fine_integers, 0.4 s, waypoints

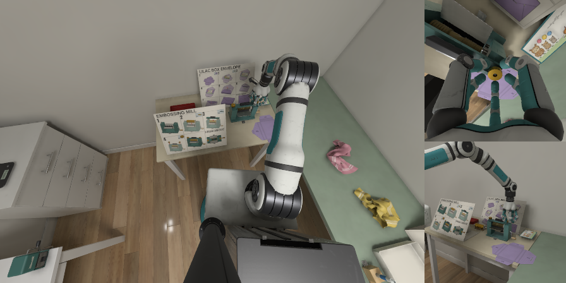R 721 -84 152, 0 0 -100, -14 -99 0, 40, tips 0 -28 146, 26 -8 147, 17 23 146, -17 23 147, -27 -9 146. Base. Camera 6 190 921, 44 3 -90, 6 -100 0
72097,-8357,15223,-31319,2200,52,4015,0,-2793,14649,2628,-822,14651,1652,2257,14619,-1696,2268,14668,-2664,-856,14643,0,0,0

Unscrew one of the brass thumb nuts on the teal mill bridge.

72100,-8352,15262,-27637,14914,-31,4017,0,-2865,14590,2588,-835,14649,1639,2250,14569,-1735,2334,14606,-2677,-854,14639,0,0,0
